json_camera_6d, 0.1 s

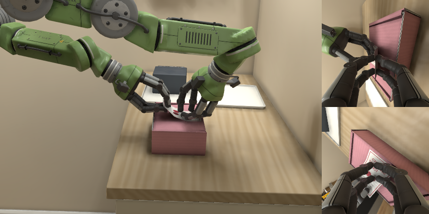R 75 12 1162, -44 62 65, 37 78 -50, 0, tips 18 -11 146, 18 4 144, -18 8 145, -18 -11 146. L 10 -9 1163, 84 52 14, -54 79 30, 0, tips 19 7 147, 18 -7 147, -18 -6 147, -18 8 146. Base. Camera 481, 3 -94 -34
{"right": {"position": [0.075, 0.012, 1.162], "rotation": [0.821, -0.024, 0.570, 0.369, 0.784, -0.498], "gripper": 0.000, "thumb": [0.018, -0.011, 0.146], "index": [0.018, 0.004, 0.144], "middle": [-0.018, 0.008, 0.145], "ring": [-0.018, -0.011, 0.146]}, "left": {"position": [0.010, -0.009, 1.163], "rotation": [-0.042, 0.329, -0.943, -0.535, 0.790, 0.300], "gripper": 0.000, "thumb": [0.019, 0.007, 0.147], "index": [0.018, -0.007, 0.147], "middle": [-0.018, -0.006, 0.147], "ring": [-0.018, 0.008, 0.146]}, "base": [0.000, 0.000, 0.000]}

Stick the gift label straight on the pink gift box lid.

{"right": {"position": [0.072, 0.017, 1.165], "rotation": [0.816, -0.015, 0.577, 0.365, 0.789, -0.494], "gripper": 0.017, "thumb": [0.018, -0.011, 0.146], "index": [0.018, 0.023, 0.150], "middle": [-0.018, 0.016, 0.149], "ring": [-0.018, -0.011, 0.146]}, "left": {"position": [0.012, -0.017, 1.160], "rotation": [-0.042, 0.328, -0.944, -0.536, 0.790, 0.298], "gripper": 0.001, "thumb": [0.019, 0.008, 0.147], "index": [0.018, -0.009, 0.147], "middle": [-0.018, -0.008, 0.147], "ring": [-0.018, 0.010, 0.146]}, "base": [0.000, 0.000, 0.000]}
